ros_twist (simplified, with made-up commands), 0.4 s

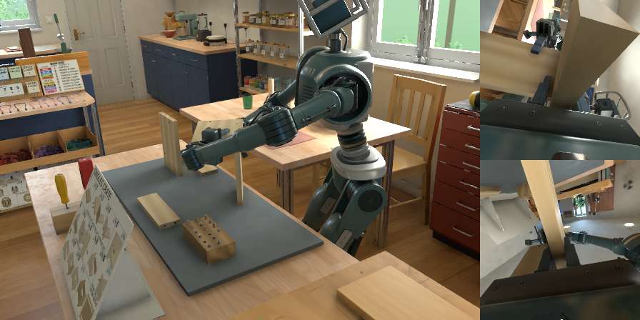R 376 25 188, 0 100 -2, -100 0 0, 18. L 409 138 266, -42 -91 -2, 0 -2 100, 36. Base. Camera 320 1534 737, 3 -93 -37, -100 -1 -5

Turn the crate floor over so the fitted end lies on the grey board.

right_twist: {linear: {x: 0.000, y: 0.000, z: 0.000}, angular: {x: 0.00, y: 0.00, z: 0.00}}
right_gripper: {position: 0.000}
left_twist: {linear: {x: 0.000, y: 0.000, z: 0.000}, angular: {x: 0.00, y: 0.00, z: 0.00}}
left_gripper: {position: 0.036}
cmd_vel: {linear: {x: 0.000, y: 0.000}, angular: {z: 0.000}}
